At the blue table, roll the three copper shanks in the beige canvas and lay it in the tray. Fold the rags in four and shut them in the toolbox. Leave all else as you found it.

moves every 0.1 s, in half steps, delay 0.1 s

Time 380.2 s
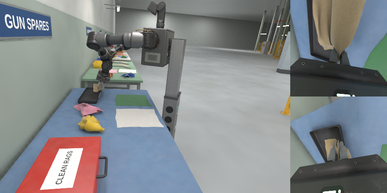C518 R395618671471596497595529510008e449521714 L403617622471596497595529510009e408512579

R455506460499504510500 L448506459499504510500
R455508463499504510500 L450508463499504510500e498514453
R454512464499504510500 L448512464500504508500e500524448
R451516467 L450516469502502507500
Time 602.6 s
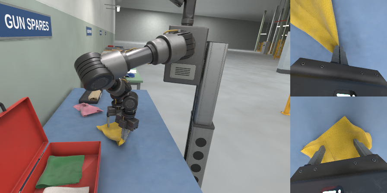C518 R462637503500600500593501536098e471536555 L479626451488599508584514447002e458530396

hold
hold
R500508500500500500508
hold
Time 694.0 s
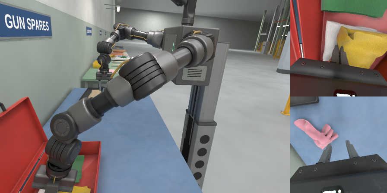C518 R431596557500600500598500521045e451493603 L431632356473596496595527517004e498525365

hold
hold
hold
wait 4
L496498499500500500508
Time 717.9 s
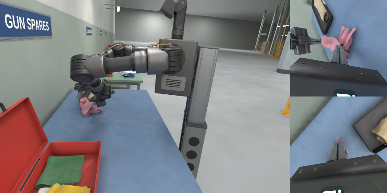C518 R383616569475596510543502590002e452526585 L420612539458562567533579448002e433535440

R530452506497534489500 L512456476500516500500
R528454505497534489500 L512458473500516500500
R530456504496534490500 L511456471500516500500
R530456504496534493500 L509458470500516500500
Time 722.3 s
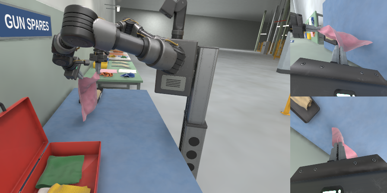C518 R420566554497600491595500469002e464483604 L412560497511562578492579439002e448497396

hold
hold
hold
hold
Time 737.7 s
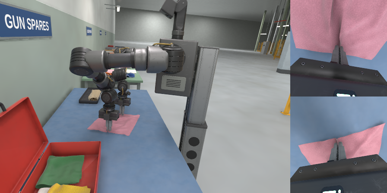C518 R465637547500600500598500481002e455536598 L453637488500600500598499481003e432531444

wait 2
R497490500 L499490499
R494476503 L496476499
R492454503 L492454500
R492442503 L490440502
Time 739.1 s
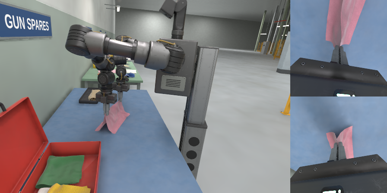C518 R461608549500600500598500481002e456510603 L449608488500600500598500481003e433504439

R492448503e510448507 L492446500
R494462500 L494464500
R497482500 L497482500
R497492500
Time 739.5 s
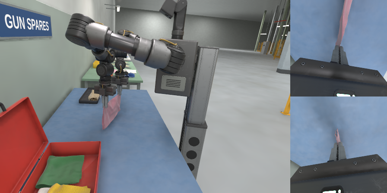C518 R459599549500600500598500481002e458502603 L447599489500600500598500481003e435498438

hold
hold
hold
hold
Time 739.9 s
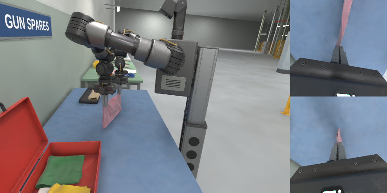C518 R459599549500600500598500481002e458502603 L447599488500600500598500481003e435497437

hold
hold
hold
hold
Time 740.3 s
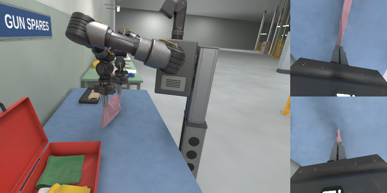C518 R459599549500600500598500481002e458502603 L447599488500600500598500481003e435498438

hold
hold
hold
hold
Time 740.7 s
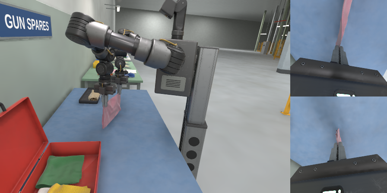C518 R459599549500600500598500481002e458502603 L447599488500600500598500481003e435498438

hold
hold
hold
hold
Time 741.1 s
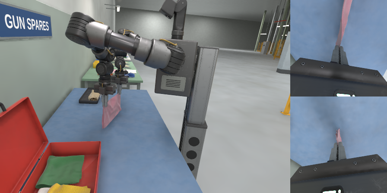C518 R459599549500600500598500481002e458502603 L447599488500600500598500481003e435498438

hold
hold
hold
hold
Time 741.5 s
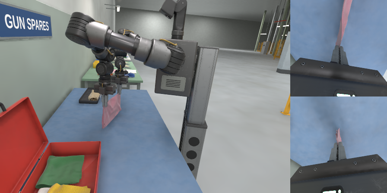C518 R459599549500600500598500481002e458502603 L447599488500600500598500481003e435498438

R496510502499500499500 L496510502499500499500
R490520502498500496500 L490520502498500496500
R483532503497500492500 L482532505498500493500
R476538505497500492500 L475538506498500490500
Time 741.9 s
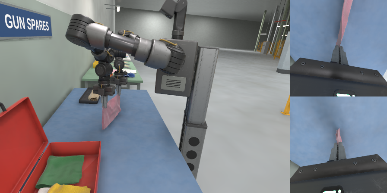C518 R457603550504600499598496481002e458506604 L445603489504600499598496481003e434501438

R470542505497500492500 L470542508498500490500
R468540505498500493500 L468540508498500493500
R466538506498500493500 L466536506500500494500
R463536506498500493500 L463534506500500494500
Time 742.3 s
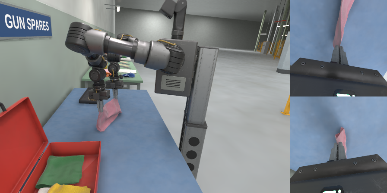C518 R451610551508600498598491481002e457513605 L439610490508600498598491481003e433508440

R463536506498500493500 L463536506498500493500
R463534506498500493500 L462536508498500493500
R463536506498500493500 L462536508498500493500
R462534508498500493500 L462534508498500493500e496520524
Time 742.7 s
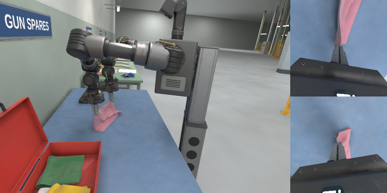C518 R443618552514599497597485481002e456518603 L431618492514599497597486481003e432514443

R463534506500500494500 L463534506498500493500
R463534506500500494500 L463534506500500494500
R463536506500500494500 L463536506500500494500
R463536506498500493500 L462536505498500496500
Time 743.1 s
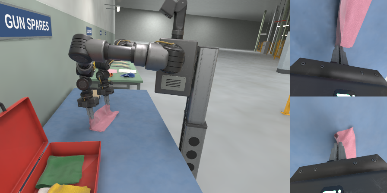C518 R437624553518598496596481481002e454523598 L424624493518598497596482481003e432519449

R462534508497500494500 L462534508497500494500
R462534508497500494500 L462534508498500493500
R462534508498500496500 L463534509e504548540
R465534505500500494500 L465534508498500496500e511550541
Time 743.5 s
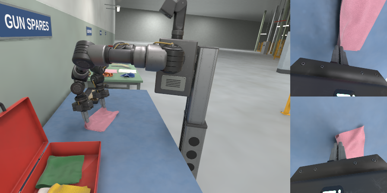C518 R429631555522597495596477482002e453529592 L417630495522597496596477481003e433526457

R472530503 L473530505e509542537
R482522502 L480522503e508530527
R492512503 L490512502e504518510
Le504506501
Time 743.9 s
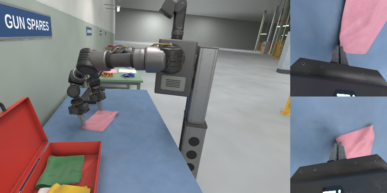C518 R425635556524597495595475482002e453533586 L413635495524597495595476482003e434533462

hold
hold
hold
hold
R496498502500500500512 L497498500501500499512
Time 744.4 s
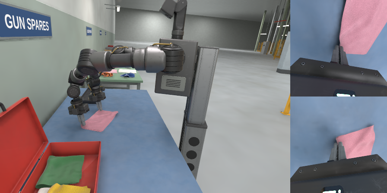C518 R425635556524597495595476482002e453533586 L413635495523597495595476481003e434533462

R493494502501500501534 L493494502500500500534
R486482503503500508500 L487484502502500507500
R484470502505500515533 L486470503503500514536
R499450501505500521500e502444544 L497450500503502520500
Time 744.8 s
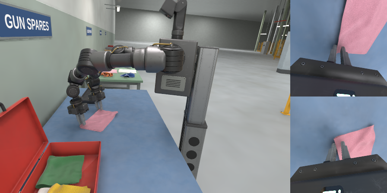C518 R423633556521598496596479481031e453530588 L411634496521598496596479481029e434530460

R517436500505500521506e508436555 L513436498505508521509
R530436509502500516500 L521440501505518515500
R534448519500500508500 L520454505504528507500
R535460530500500503500 L516468510501536501500
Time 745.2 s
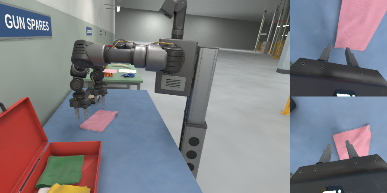C518 R426622557508600499598492481044e455520599 L413623496509600498596491473045e432520451

R533468540501500501503 L510474510503538500504
R538470547501500501500 L512478511503536500500
R542472549500500503500 L512480511503536500500
R544472550500500503500 L512482514501536501500
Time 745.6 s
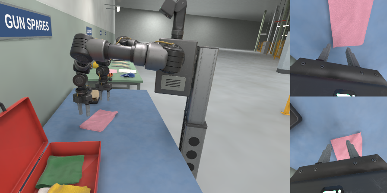C518 R433616565506600499598494481047e459514611 L415618498508600498586492450049e432515452

R544476550500500503503 L512484514501536501504
R541478547 L513488515501536501500e503478514
R542480543501500501500 L513492515501536501500e503480514
R542478537501500501500 L515494517501536501500e503482514
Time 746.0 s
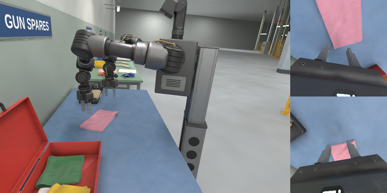C518 R442610575504600499598496481050e465511622 L418615501506600497570494428053e433511455

R543478536500500503503 L516494518501536501504e503488514
R543478536e532478542 L516494518501536501500e506486517
R543478536 L517496522503536500500e505486518
R545480534 L518496525504536501500
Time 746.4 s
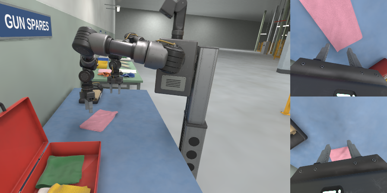C518 R450607581503600499598497481053e472507630 L421614504504600497553495415057e434509458

R545480534501500501500 L518496525503536503504
R545482534 L518496525503538503500
R545482532501500501504 L519496526501536501500
R546484533 L519498529501536501500
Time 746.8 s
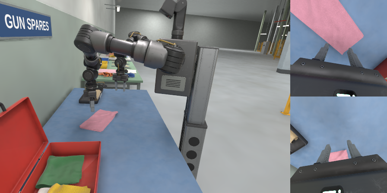C518 R458603588502600500598498481053e479504638 L424613509502600498530497405061e435507462

R546484533500500500505 L519498532501536501505
R547484531500500500500 L521498533503536500500
R547486531 L522496535503536500500
R547486529501500501500 L522498535503536503500
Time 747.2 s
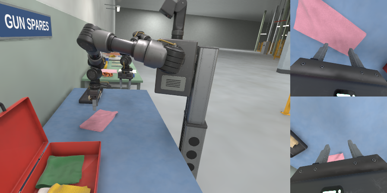C518 R467600594501600500598499481058e488503645 L428613515502600499506499400066e436505468

R546488527 L521498533503536503503
R537492522500500500503e537492527 L516500529501528501500
R526494516500500500500 L512500522501520501500
R514498508 L507500513500510500500
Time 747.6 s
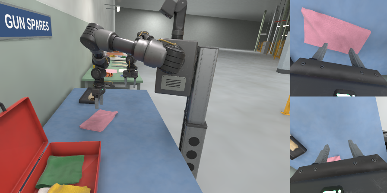C518 R475598599500600500598500481061e495502650 L431612522500600500484500401069e438505473

hold
hold
hold
hold
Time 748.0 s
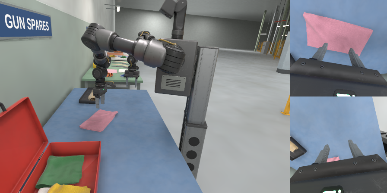C518 R476598600500600500598500481061e496502651 L432612522500600500481500402069e438505474

L500510500
L501522501
L503536500
L503544500501502501500
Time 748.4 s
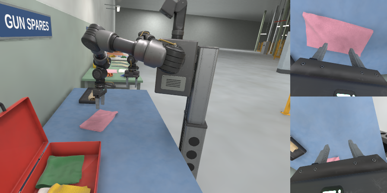C518 R477598600500600500598500481061e496502651 L432616523500600500481500402069e438508475

L503550500e493550496
L501550501e491562492
L501548501e494554497
L501548501
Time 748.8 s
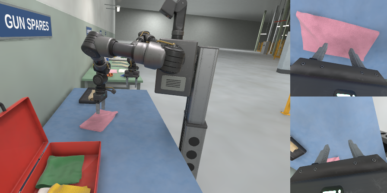C518 R477598600500600500598500481061e496502651 L433625523500600500481500402069e437518474

L503548500
L504548501e503546500
L501538501e501544496
L501528499e500538494
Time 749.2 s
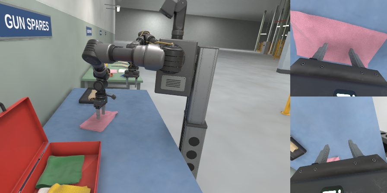C518 R477598600500600500598500481061e496502651 L433634523500600500481500402069e437526475

L499514499
hold
hold
hold
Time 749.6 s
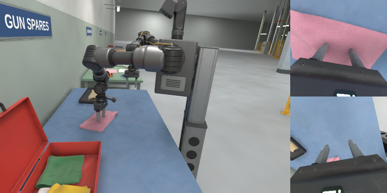C518 R476598600500600500598500481061e496502651 L433637523500600500481500402069e437529475

L500500500
L500502500
L500504500
L500506500
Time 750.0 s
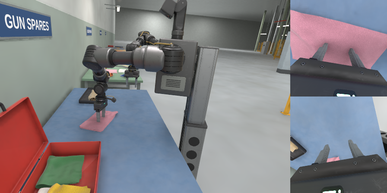C518 R476598600500600500598500481061e496502651 L433637523500600500481500402069e437529475

L500506500
hold
L500506500501500499490
L500506500501500499490
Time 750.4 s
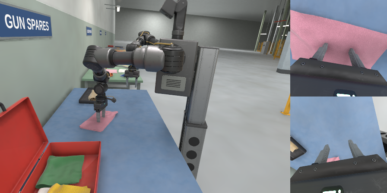C518 R477598600500600500598500481061e496502651 L433637523500600500481500402069e437529475

L500504500500500500490
hold
L500504500500500500503
hold
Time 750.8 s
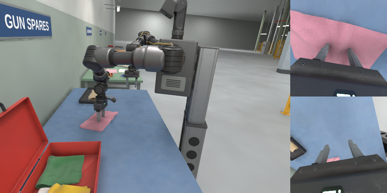C518 R477598600500600500598500481061e496502651 L433637523500600500481500402062e437529475

L501506499501500499490
L501506499501500499490
L501504499500500500490
L500504500
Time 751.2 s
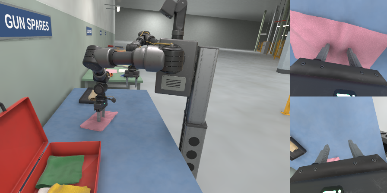C518 R477598600500600500598500481061e496502651 L433637523500600500481500402052e437529475

L500506500500500500503
hold
L500504500501500499495
hold
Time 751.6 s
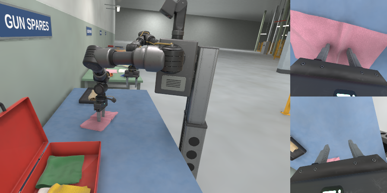C518 R477598600500600500598500481061e496502651 L433637523500600500480500402055e437529475

hold
hold
L500506500500500500492
hold
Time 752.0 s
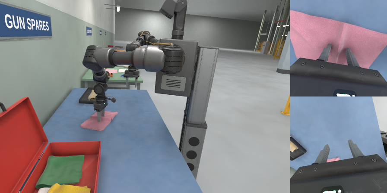C518 R477598600500600500598500481061e496502651 L433637523500600500480500402039e437529475

hold
L500504500
L500504500500500500493
hold
hold
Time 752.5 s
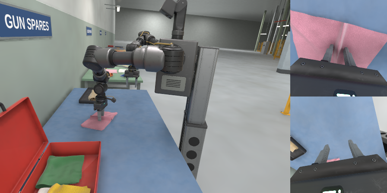C518 R477598600500600500598500481061e496502651 L433637523500600500480500402033e437529475

L501506499
L501506499500500500493
L501504499
hold
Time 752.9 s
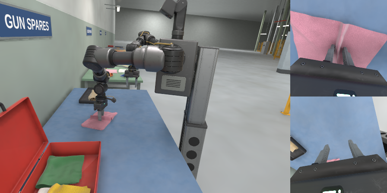C518 R477598600500600500598500481061e496502651 L433637523500600500480500402026e437529475

hold
L500506500501498499492
hold
L500504500
L500504500500500500500
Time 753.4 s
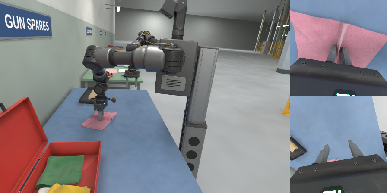C518 R477598600500600500598500481061e496502651 L433637523500600501481501402019e437530474

L500504500500500500493
hold
hold
L500506500
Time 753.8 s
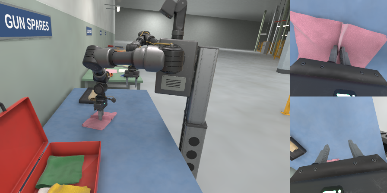C518 R477598600500600500598500481061e496502651 L433637523500600500481500402012e437530474

L500506500500500500496
hold
L501504501
hold
L501504499500500500495
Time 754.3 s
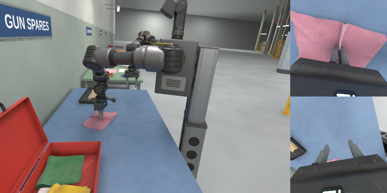C518 R477598600500600500598500481061e496502651 L433637523500600500481500402007e437530475

L501506499
hold
L501504499
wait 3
L500488500
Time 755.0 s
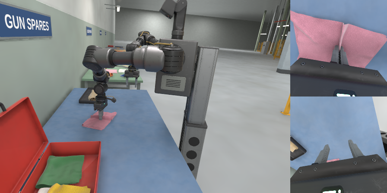C518 R477598600500600500598500481061e496502651 L433637523500600500481500402003e437530475

L500474500
L500454500
L501444499
L500434497
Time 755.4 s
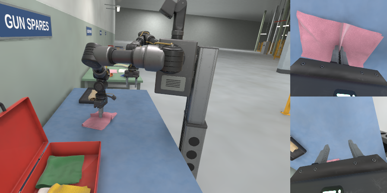C518 R476598600500600500598500481061e496502651 L433628523500600500481500402003e436524473

L501434496
L501434496
L501434496
L501434493500496500500
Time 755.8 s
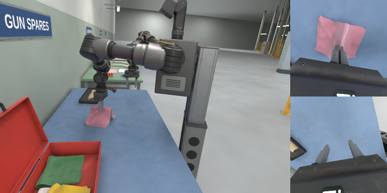C518 R476598600500600500598500481061e496502651 L433617522500600500481500402003e436514470

L503434491500490500500
L503436489500486500500e501450479
L503436486500484497500e502448477
L502438483499482499500
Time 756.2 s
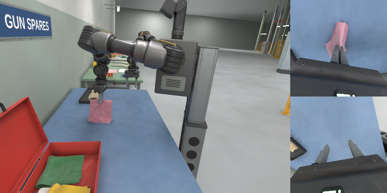C518 R477598600500600500598500481061e496502651 L434602520500600501491501400003e436505466

L504440482499482499500
L504450482500486500500
L503464486500490500500
L501482493
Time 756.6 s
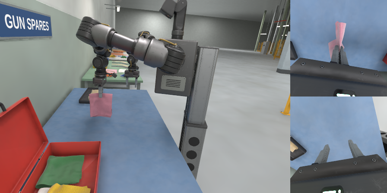C518 R477598600500600500598500481061e496502651 L434593517500600501500501400003e436498461

hold
hold
hold
hold
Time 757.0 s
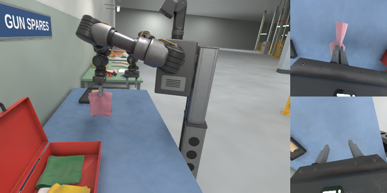C518 R476598600500600500598500481061e496502651 L434593517500600500500500400003e436497461

L501500499
hold
hold
hold
